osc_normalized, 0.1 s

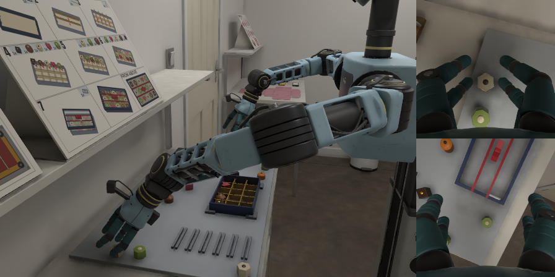R 462 -314 944, 38 18 -91, 42 -91 0, 112, tips 19 -66 131, 19 66 131, -19 66 131, -19 -66 131. L 636 349 872, 62 18 -77, 27 -96 0, 37, tips 19 27 131, 19 -27 131, -19 -27 131, -19 27 131. Base. Camera 250 999 1364, 22 -92 -32, -97 -23 1

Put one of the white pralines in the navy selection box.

[0.000, 0.000, 0.000, 0.000, 0.000, 0.000, -1.00, 0.000, 0.000, 0.000, 0.000, 0.000, 0.000, 0.000, 0.000, 0.000, 0.000, 0.000, 0.000, 0.000, 0.000, 0.000, 0.000, 0.000, 0.000, 0.63, 0.000, -0.051, -0.012, 0.000, 0.075, -0.019, 0.000, 0.082, -0.019, 0.000, -0.082, -0.019, 0.000, 0.000, 0.000]
